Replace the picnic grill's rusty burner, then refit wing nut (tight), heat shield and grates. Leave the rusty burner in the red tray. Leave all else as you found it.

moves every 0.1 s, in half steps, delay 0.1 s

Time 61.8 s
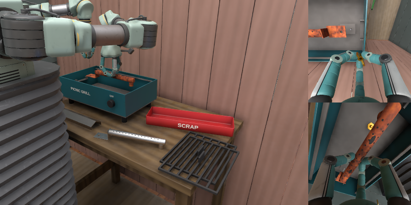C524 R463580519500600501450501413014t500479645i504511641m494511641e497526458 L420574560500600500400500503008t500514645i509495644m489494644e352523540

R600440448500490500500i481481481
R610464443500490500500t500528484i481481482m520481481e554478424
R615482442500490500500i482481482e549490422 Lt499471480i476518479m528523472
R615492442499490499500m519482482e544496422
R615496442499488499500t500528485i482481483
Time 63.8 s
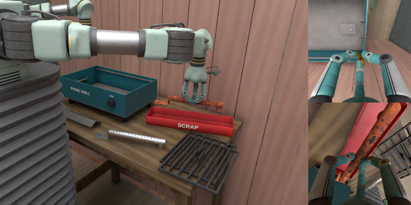C524 R549603477500600501475501403014t500479645i504511641m494511641e519531413 L420574560500600500400500503008t500514645i509495644m490494644e352523540

R507588493i484483485 Lt499472480i478518482m526524474
R500564497
R497540497
R499518499
hold
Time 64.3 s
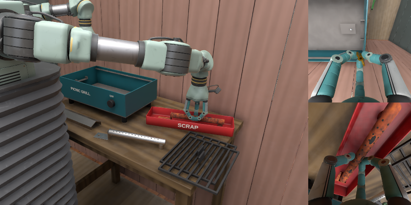C524 R550617476500600501476501403014t500479646i504511641m494511641e517539415 L420574560500600500400500503008t500514645i509495644m490495644e352523540

hold
Rt500525486
hold
R496498499t500520491i487488490m513488490
Rt500507497i496495497m505495497
Rt500499500i501500500m499500500
Rt500498500i502501500m498501500
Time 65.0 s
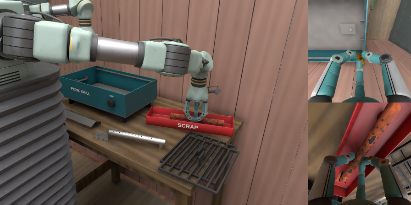C524 R550617476501600501476501403015t500478646i505511641m493511642e517539415 L420574560500600500400500503008t500514645i509495644m490495644e353523540

R497496497t500497499i503502500m497502500
R497486500500502500500t500497499i503502500m497502500
R496470499t500491500i513504503m488504503
R489446494t500493501i516503504m485503504
R475432486500500500500t500496501i515502504m486502504 Lt499471480i479518482m525524474
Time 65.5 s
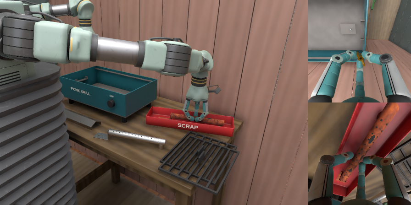C524 R550615476500600501475501403030t500470646i513514643m486514643e518537414 L420574560500600500400500503008t500514645i509495644m490495644e353523540

R445442468i510501503m491501502
R415464449
R397484436499502501500
R390492435i502500500
R388496436
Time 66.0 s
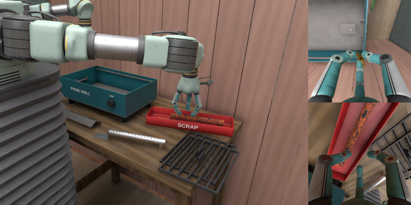C524 R535606467501600501474501403045t500468646i526515646m474516646e520532397 L420574560500600500400500503008t500514645i509495644m489495644e353523540

R388496436i501500500m499500500 Lt499471480i480518483
R388496436499502501500
R390498435
R390498435
R391498436500502500500
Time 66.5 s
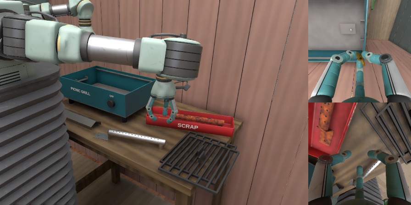C524 R510606453501600500473500404046t500468646i527515646m473516646e519532383 L420574560500600500400500503008t500514645i509495644m489495644e353523540

R398500441
R408504448500502503500
R434508462
R459510476499502501500
R480508489 Li481518484m525525475
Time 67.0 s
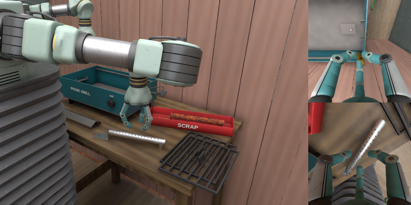C524 R490607441500600501472501404046t500468646i527515646m473516646e517533378 L420574560500600500400500503008t500514645i509495644m489495644e353523540

R489504494
hold
R496498499
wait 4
R496498501
Lt499471479i482518484m524525475
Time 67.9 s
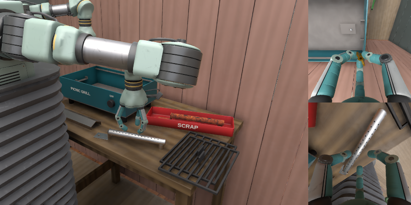C524 R489608440500600500471500404046t500468646i527515646m473516646e517534378 L420574560500600500400500503008t500514645i509495645m489495644e353523540

hold
hold
R497508500500498500500
R496520501
R496534501 Lt499470478i481519483m525525474
